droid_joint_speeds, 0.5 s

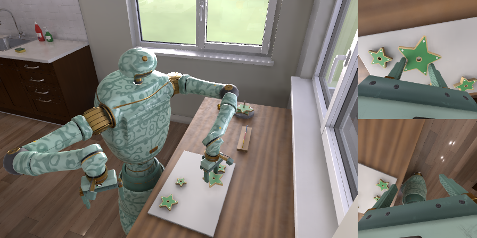R joints 144 89 -119 128 142 -124 113, 364 -396 221, 0 -1 -100, -50 -86 1, 110. L joints 105 20 -111 96 114 -83 98, 497 65 69, 1 -1 -100, -1 -100 1, 58. Torso joints 248. Base. Camera 955 -594 943, -58 58 -56, 72 69 -4

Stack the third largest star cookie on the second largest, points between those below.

[0.00, 0.00, 0.00, 0.00, 0.00, 0.00, 0.00, 0.00, 0.44, 0.59, -0.02, 0.56, 0.32, -0.21, 0.13, 0.49, 0.000, 0.000, 0.000, 0.000]
